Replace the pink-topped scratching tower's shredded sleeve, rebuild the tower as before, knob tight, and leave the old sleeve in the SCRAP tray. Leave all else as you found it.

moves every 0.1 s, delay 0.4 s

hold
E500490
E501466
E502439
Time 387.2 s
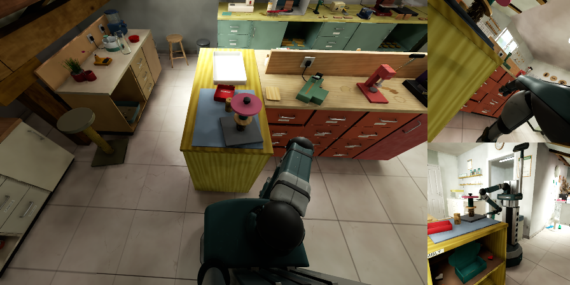C556 R583727322523588541550453573096t515488623i521606624m504606625e593631331 E499556

E502424
E501432
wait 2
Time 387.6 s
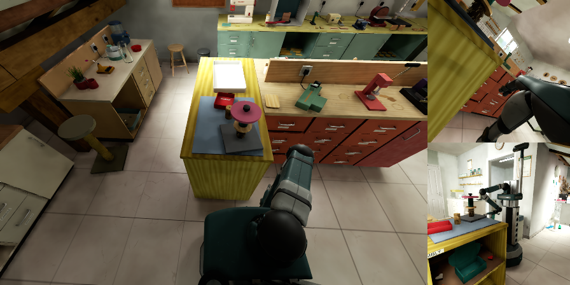C552 R583729321523588541550453573096t515488623i521606624m504606625e593633329 E499552

hold
hold
hold
hold
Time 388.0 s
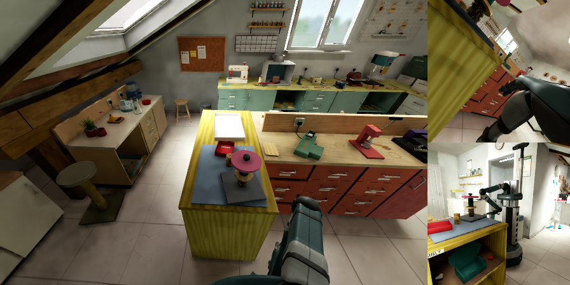C537 R583735317523588541550453573096t515488623i521606624m504606625e593639326 E500537

hold
R500501500
R500505500e500505500
R500511500e500511500
R500516500e500517500
R500521500e500521500
R500527500e499526499
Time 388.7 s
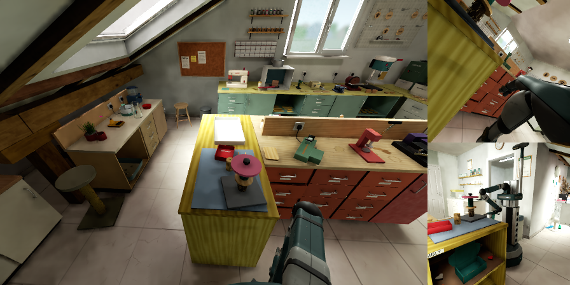C536 R583736317523588541550453573096t515488623i521606624m504606625e593639325 E500536

R500525500e499524499
R500519500e500519500
R500518500e500518500
R500518500e500519500
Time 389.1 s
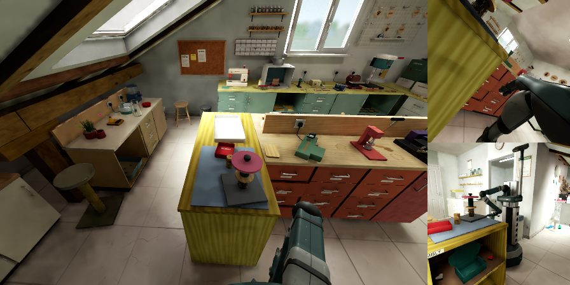C536 R583736317523588541550453573096t515488623i521606624m504606625e593639325 E500536

R500520500e500520500
R500520500e500521500
R500520500e500521500
R500521500e500522500
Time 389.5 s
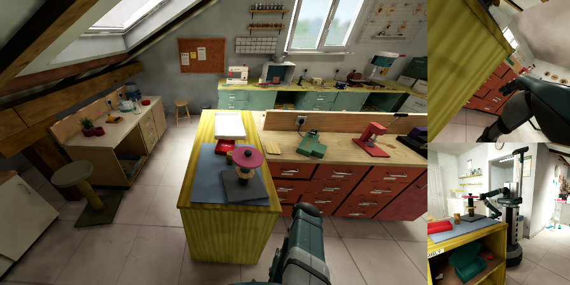C536 R583738317523588541550453573096t515488623i521606624m504606625e593640325 E500536

R500523500e500523500
R500523500e500523500
R500522500e500522500
R500519500e500520500
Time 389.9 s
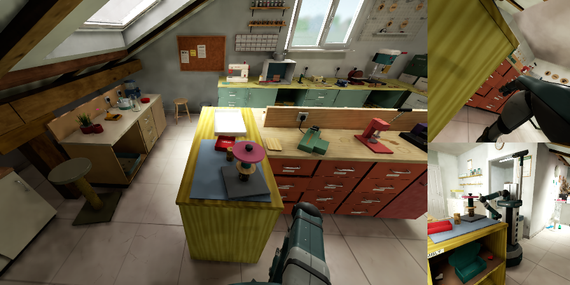C536 R583737317523588541550453573096t515488623i521606624m504606625e593639325 E500536

R500515500e501516501
R500510500e500511501
R500504500
hold
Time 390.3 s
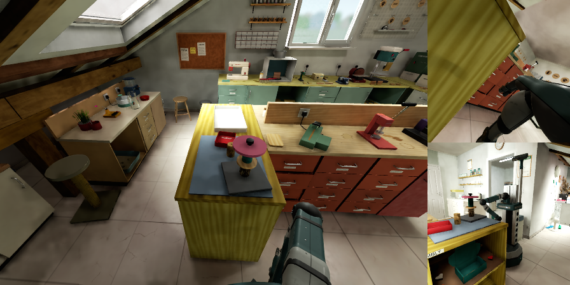C536 R583737317523588541550453573096t515488623i521606624m504606625e593640325 E500536

hold
hold
hold
hold
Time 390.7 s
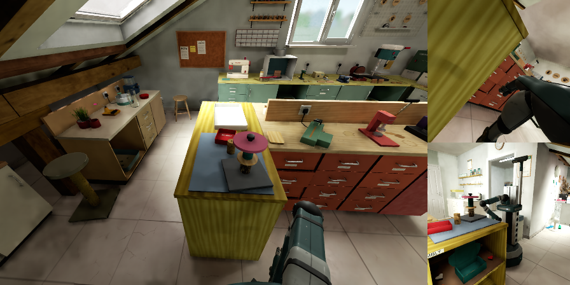C536 R583735317523588541550453573096t515488623i521606624m504606625e593639325 E500536

B500500496
B500500489
B499500481
B499500474
B499500468
B499500462
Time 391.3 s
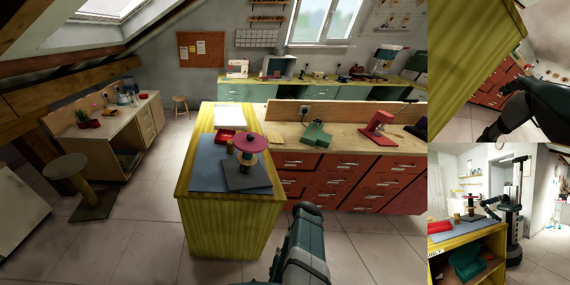C536 R583735317523588541550453573096t515488623i521606624m504606625e593639325 E500536

R501500500 B498500456
B498500451
B498500445
B498500439
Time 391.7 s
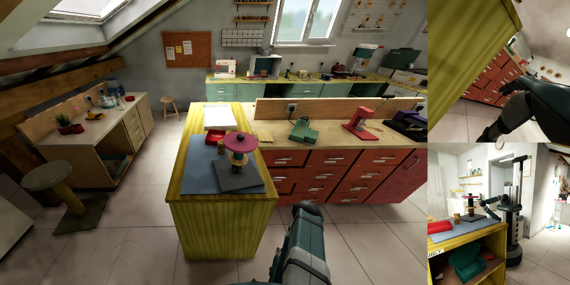C536 R583736317523588541550453573096t515488623i521606624m504606625e592639326 E500536

B498500435
B498500431
B497500427
B497500423
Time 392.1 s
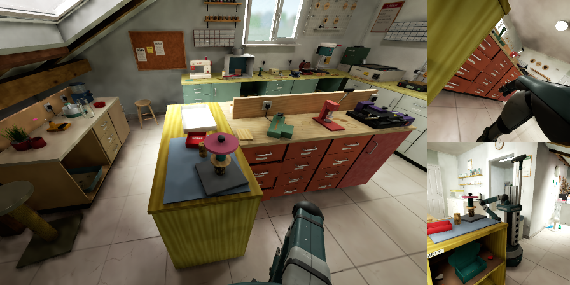C536 R583735317523588541550453573096t515488623i521606624m504606625e591639326 E500536

B497500420
B497500419
B497500417
B497500415
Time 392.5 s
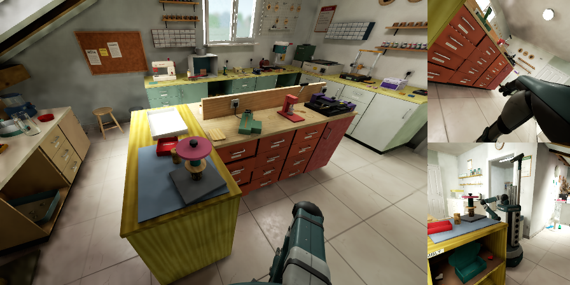C536 R583735317523588541550453573096t515488623i521606624m504606625e591639327 E500536

B497500415
B497500414
B497500415
B497500416
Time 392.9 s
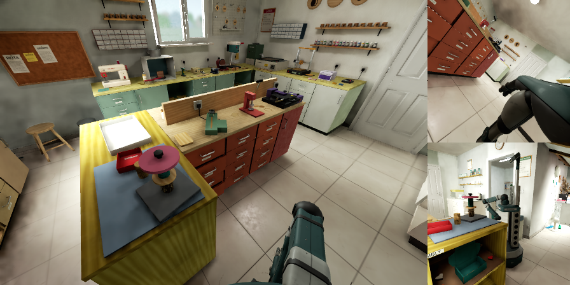C536 R583735317523588541550453573096t515488623i521606624m504606625e591639327 E500536

B497500418
B497500420
B497500422
B497500426
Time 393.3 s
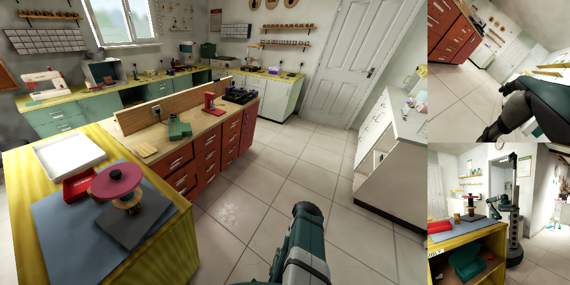C536 R583736317523588541550453573096t515488623i521606624m504606625e591639327 E500536

B497500430
B497500434
B498500439
B498500444
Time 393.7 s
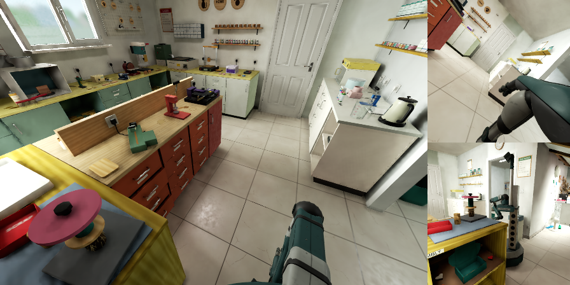C536 R583736317523588541550453573096t515488623i521606624m504606625e591639327 E500536

B498500449
B498500456
B499500462
B499500468
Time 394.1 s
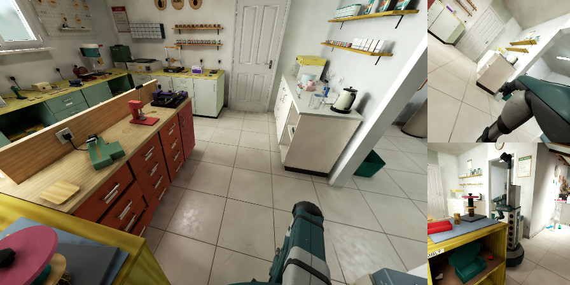C536 R583735317523588541550453573096t515488623i521606624m504606625e591639326 E500536

B499500474
B499500481
B499500488
R499500500
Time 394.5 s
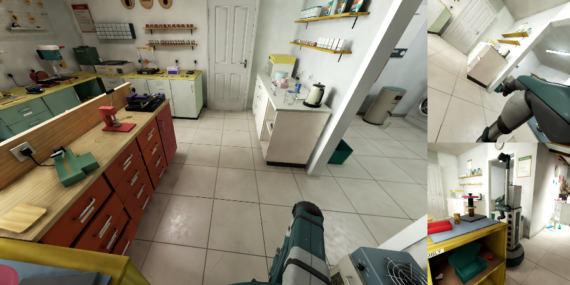C536 R583735317523588541550453573096t515488623i521606624m504606625e592639326 E500536

B498500498
B495500497
B490500494
B484500490
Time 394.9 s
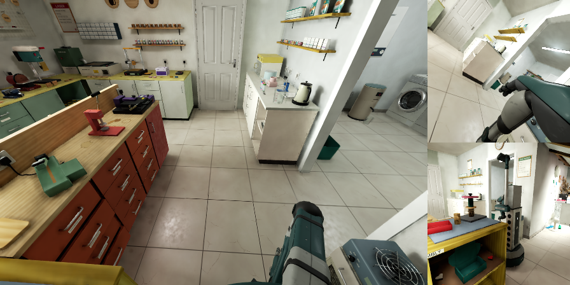C536 R583736317523588541550453573096t515488623i521606624m504606625e593639325 E500536

B479500486
B475500483
B472501481
B467501478
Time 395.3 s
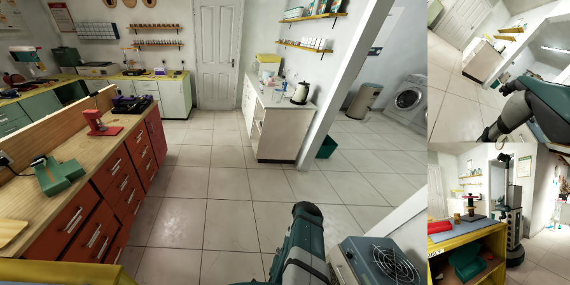C536 R583736317523588541550453573096t515488623i521606624m504606625e593639326 E500536

B463501477
B459501475
B455501472
R501500500 B450501469
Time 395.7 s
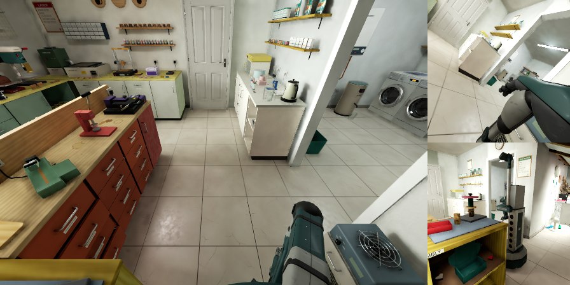C536 R583736317523588541550453573096t515488623i521606624m504606625e592639327 E500536

B447502467
B444502464
B442502464
B439502463
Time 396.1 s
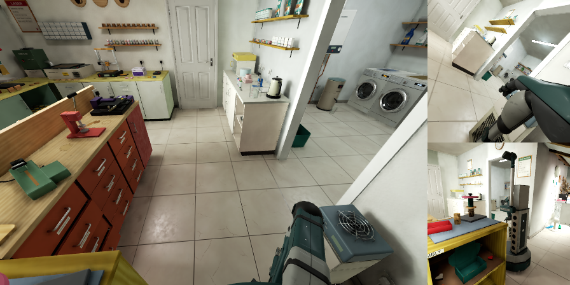C536 R583736317523588541550453573096t515488623i521606624m504606625e592639328 E500536

B436503460
B433503459
B431503459
B429503458
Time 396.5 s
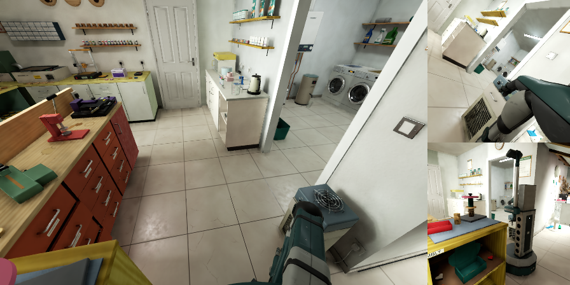C536 R583736317523588541550453573096t515488623i521606624m504606625e592639329 E500536

B428503456
B426503455
B426503454
B425504453
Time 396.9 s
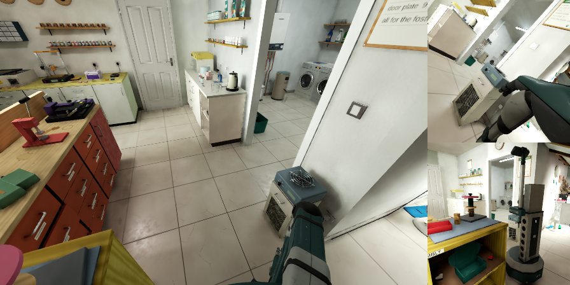C536 R583736317523588541550453573096t515488623i521606624m504606625e593639325 E500536

B424504453
B424504454
B425504455
B425504455
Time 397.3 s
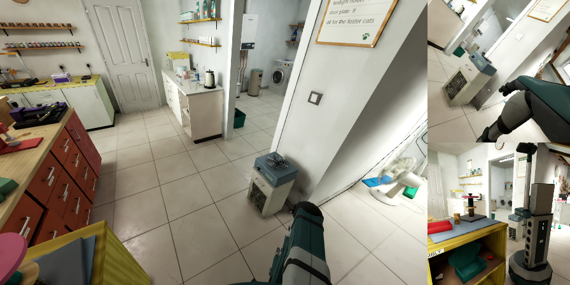C536 R583736317523588541550453573096t515488623i521606624m504606625e592639330 E500536

B425503456
B426503456
B428503455
B429504455
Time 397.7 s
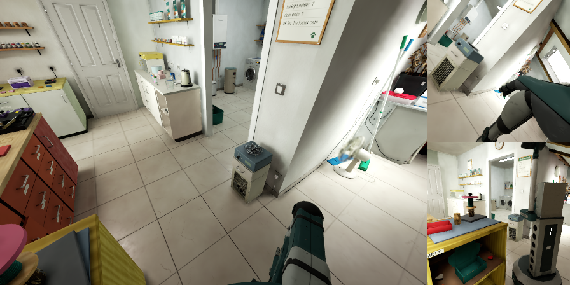C536 R583736317523588541550453573096t515488623i521606624m504606625e592639330 E500536

B432503458
B433503460
B436503461
B438503462
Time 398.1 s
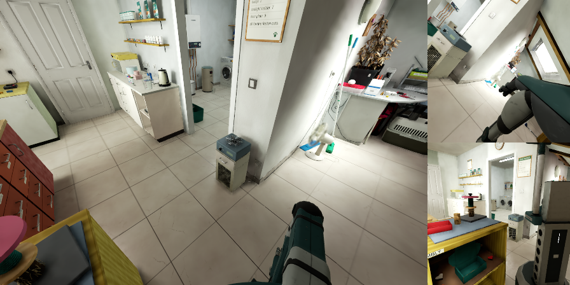C536 R583736317523588541550453573096t515488623i521606624m504606625e592639330 E500536

R500500500 B441503466
B444502467
B448502470
B450502471
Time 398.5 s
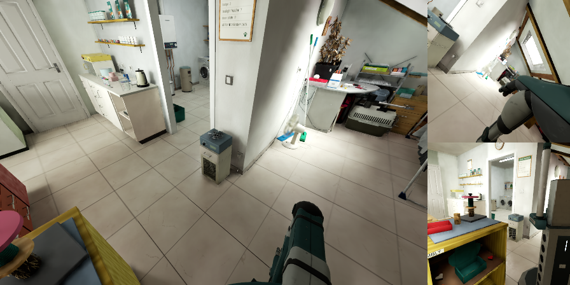C536 R583736317523588541550453572096t515488623i521606624m504606625e592639330 E500536

B454502473
B458501477
B462501480
B467501482
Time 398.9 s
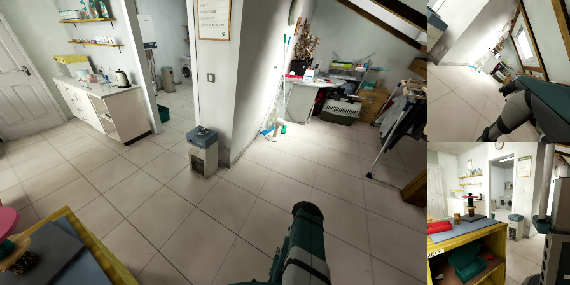C536 R583736317523588541550453573096t515488623i521606624m504606625e592639329 E500536

R500500500 B471501484
B475501488
B479500491
B484500493
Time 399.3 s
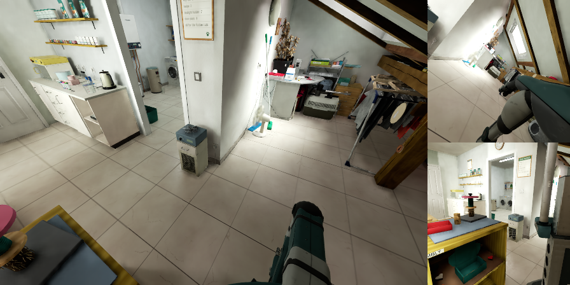C536 R583735317523588541550453573096t515488623i521606624m504606625e592639328 E500536

B488500494
B493500495
hold
B501500502
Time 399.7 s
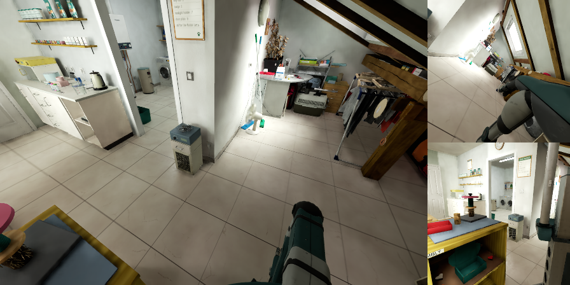C536 R583735317523588541550453573096t515488623i521606624m504606625e593639327 E500536

B503500510
R500500500 B505500518
B506500526
B508500534
